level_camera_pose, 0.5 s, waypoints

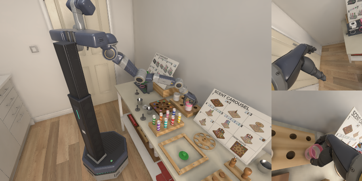R 426 703 925, 0 100 0, 99 0 -11, 53, tips 15 11 125, 24 79 125, 7 80 126, -10 40 66, -21 39 59. L -493 338 1510, 0 100 0, -60 0 -80, 96, tips 15 12 123, 21 -106 124, 4 -106 125, -13 -107 122, -28 -104 102. Base. Camera 803, -2 51 86, 100 4 0
R607676481500600500599500489053t500500500i500500500m500500500r500500500l500500500 L377584628500600500440500420096t500500500i500500500m500500500r500500500l500500500 B500500500

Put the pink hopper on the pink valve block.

R606675481500600500599500489036t502524496i499487498m500487497r500500495l501501496 L377585628500600500440500420096
